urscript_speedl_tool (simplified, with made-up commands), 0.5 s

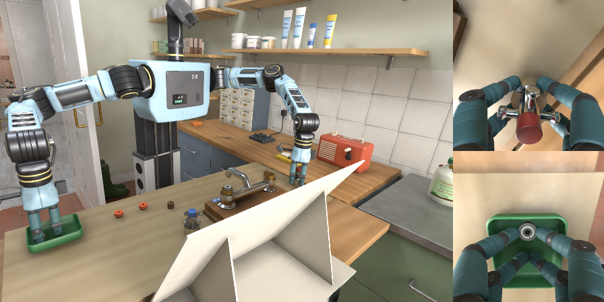R -413 409 506, 0 100 0, -62 0 78, 19, tips 18 -18 131, 19 17 131, -19 6 131, -19 -6 131. L 285 410 853, 0 100 0, 34 0 94, 20, tips 19 19 130, 19 -18 130, -19 -17 130, -19 18 130. Base. Camera 446, 2 34 94, 100 -5 0

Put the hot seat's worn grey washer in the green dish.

right: speedl(in_tool([-0.005, -0.001, 0.000, 0.00, 0.00, 0.00]), a=5)
right: rq_move(247)
right: set_thumb([0.000, 0.000, 0.000])
right: set_index([0.000, 0.000, 0.000])
right: set_middle([0.000, 0.000, 0.000])
right: set_ring([0.000, 0.000, 0.000])
left: speedl(in_tool([0.000, 0.000, 0.000, 0.00, 0.00, 0.00]), a=5)
left: rq_move(244)
left: set_thumb([0.000, 0.000, 0.000])
left: set_index([0.000, 0.000, 0.000])
left: set_middle([0.000, 0.000, 0.000])
left: set_ring([0.000, 0.000, 0.000])
set_base([0.000, 0.000, 0.000])
